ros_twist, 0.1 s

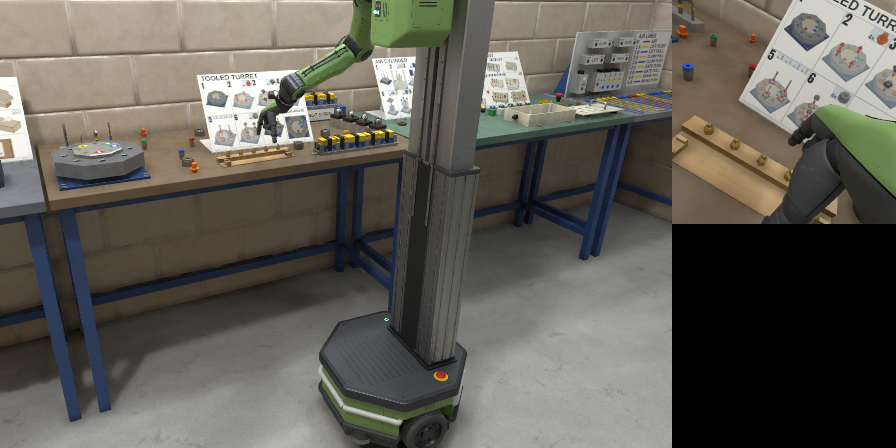R 301 -481 950, 18 3 -98, 19 -98 1, 72, tips 15 -13 123, 15 105 124, 6 43 74, -10 40 66. Base. Camera 903 1357 1472, -40 -82 -41, -90 43 3

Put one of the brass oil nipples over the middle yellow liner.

twist: {linear: {x: 0.056, y: -0.018, z: 0.019}, angular: {x: -0.06, y: 0.06, z: 0.26}}
gripper: {position: 0.054}
thumb: {thumb_x: -0.001, thumb_y: 0.068, thumb_z: 0.004}
index: {index_x: 0.000, index_y: -0.091, index_z: -0.015}
middle: {middle_x: 0.000, middle_y: 0.000, middle_z: 0.000}
ring: {ring_x: 0.000, ring_y: 0.000, ring_z: 0.000}
cmd_vel: {linear: {x: 0.000, y: 0.000}, angular: {z: 0.00}}
